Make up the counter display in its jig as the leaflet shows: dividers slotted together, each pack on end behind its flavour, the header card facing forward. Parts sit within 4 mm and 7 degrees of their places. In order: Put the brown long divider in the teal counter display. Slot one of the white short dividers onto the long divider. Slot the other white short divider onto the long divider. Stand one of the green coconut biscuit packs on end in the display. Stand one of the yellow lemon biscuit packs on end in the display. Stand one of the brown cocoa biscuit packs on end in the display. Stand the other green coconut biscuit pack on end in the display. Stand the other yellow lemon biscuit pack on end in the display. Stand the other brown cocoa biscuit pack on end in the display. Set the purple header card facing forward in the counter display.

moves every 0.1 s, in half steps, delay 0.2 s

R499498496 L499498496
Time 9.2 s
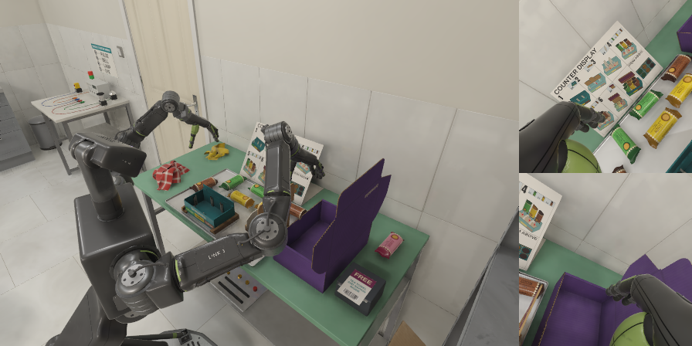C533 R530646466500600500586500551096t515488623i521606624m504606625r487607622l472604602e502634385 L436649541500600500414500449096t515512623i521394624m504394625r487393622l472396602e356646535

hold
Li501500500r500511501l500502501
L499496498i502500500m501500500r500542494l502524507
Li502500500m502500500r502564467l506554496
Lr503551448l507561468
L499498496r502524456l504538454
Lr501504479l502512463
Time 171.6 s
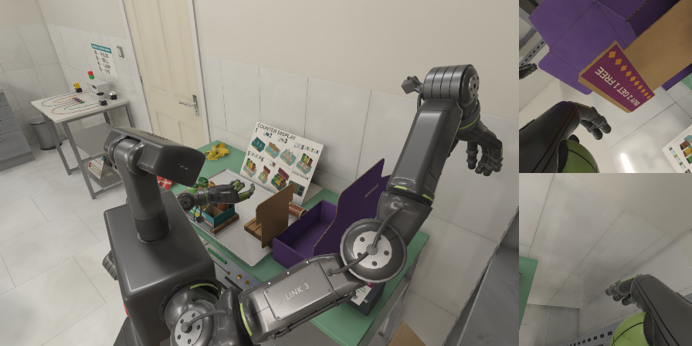C533 R599590385500600500594500533096t515488623i521606624m504606625r487607622l472604602e542592332 L481667485560495580420502560058t515490625i524417626m506417625r490460566l478461559e379701424

hold
B500499498
B500498497
B500497495
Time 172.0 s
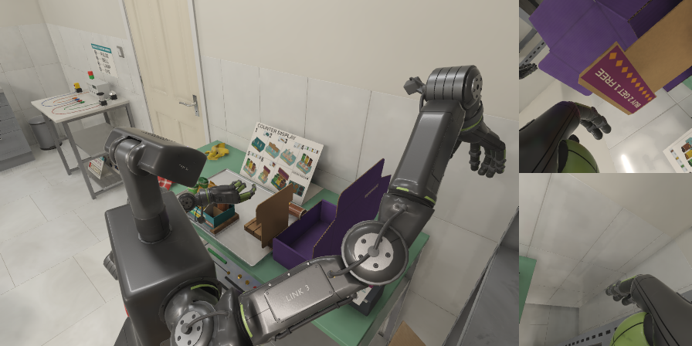C533 R600590384500600500594500533096t515488623i521606624m504606625r487607622l472604602e542592331 L482667485560495580420503560058t515490625i524417626m506417625r490460566l478461559e379701424

B500497494
B501496493
B501496493
B501495492
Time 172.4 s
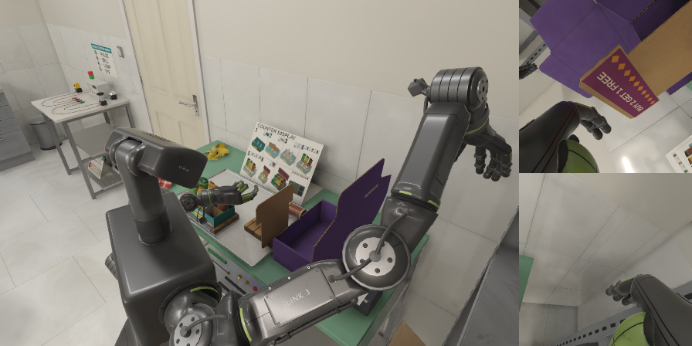C533 R601590380500600500595500531096t515488623i521606624m504606625r487607622l472604602e542592328 L485667483561495579421502562058t515490625i524417626m506417625r490460566l478461559e381701424

B500495492
B500496492
B501496493
B501497494
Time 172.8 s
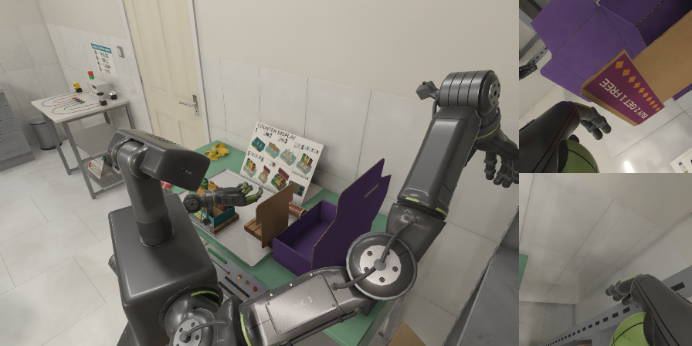C533 R602590376500600500596500529096t515488623i521606624m504606625r487607622l472604602e542592325 L489667481563495577423502563058t515490625i524417626m506417625r490460566l478461559e383701424

B500497496
B500498497
hold
hold
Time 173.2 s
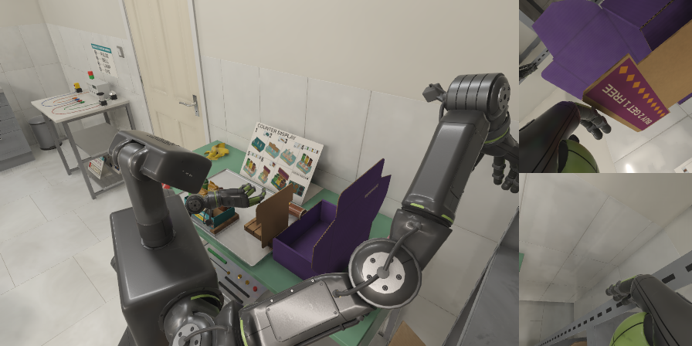C533 R603590372500600500596500528096t515488623i521606624m504606625r487607622l473604602e542592322 L492667479564495576424502564058t515490625i524417626m506417625r490460566l478461559e385701423

Rl498501500
Rl497501500
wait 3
Rl497501500
hold
Rl496501499
hold
Rl496502499
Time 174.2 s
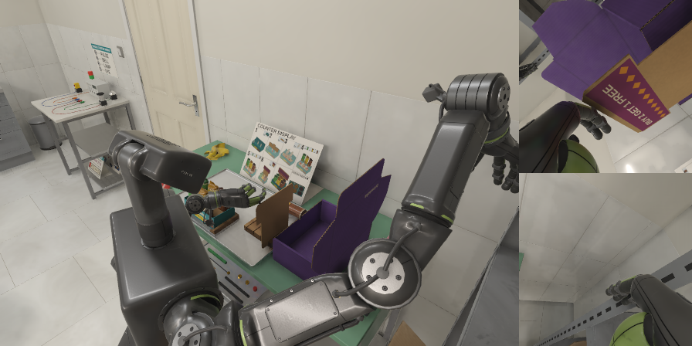C533 R603590372500600499596500528096t515488623i521606624m504606625r488607622l473603603e542592322 L492667479564495576424503564058t515490625i524417626m506417625r490460566l478461559e385701423

hold
Rl496504498
hold
Rl497504498
R499498496500500500500
Rl497504497
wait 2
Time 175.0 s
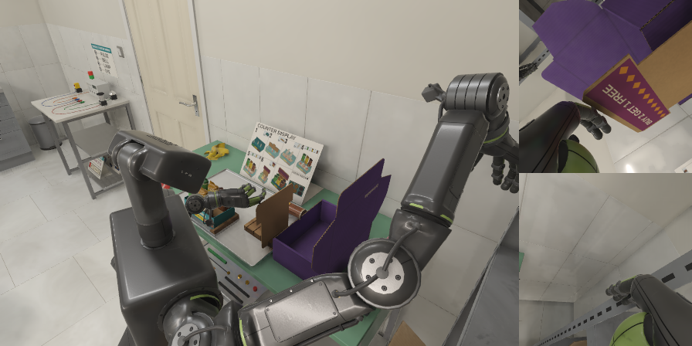C533 R603590372500600499596500528096t515488623i521606624m504606625r488607622l472603603e542592322 L492667479564495576424503565058t515490625i524417626m506417625r490460566l478461559e385701424

Rl497505497
R495498497
R485498497
R469498496
R448498498l499501499
R432496500l502498501e498496458
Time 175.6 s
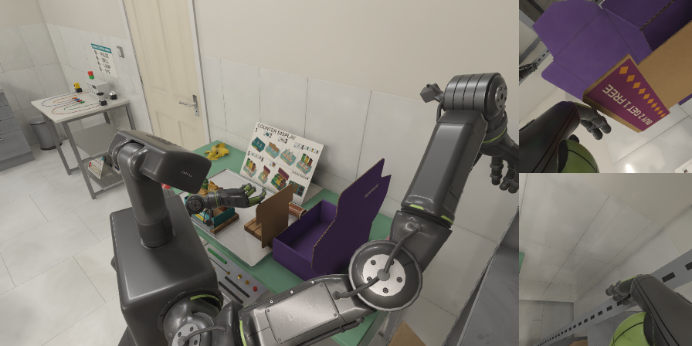C533 R601590372500600499596500528096t515488623i521606624m504606625r488607622l470608600e543593319 L492667479564495576424502565058t515490625i524417626m506417625r490460566l478461559e385701424

R427496501l502497502e490484455
R434498501l502499501e487482461
R452498500e491486476
R473498501e494492489
